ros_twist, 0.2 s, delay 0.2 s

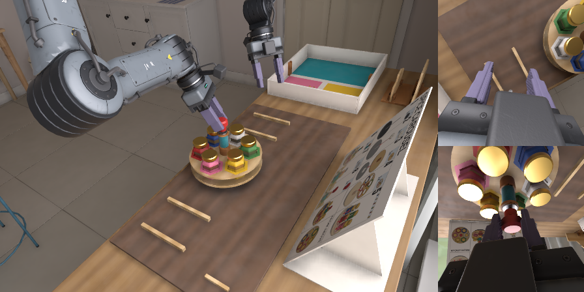R 194 -26 936, 39 16 -91, -38 93 1, 32. L 225 207 952, 33 -26 -91, -62 -79 0, 56. Base. Camera 631 -571 1402, -50 61 -62, 82 57 -10

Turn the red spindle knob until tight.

right_twist: {linear: {x: 0.000, y: 0.000, z: 0.000}, angular: {x: 0.00, y: 0.00, z: 0.00}}
right_gripper: {position: 0.050}
left_twist: {linear: {x: 0.000, y: 0.000, z: 0.000}, angular: {x: 0.00, y: 0.00, z: 0.00}}
left_gripper: {position: 0.056}
cmd_vel: {linear: {x: 0.000, y: 0.000}, angular: {z: 0.00}}
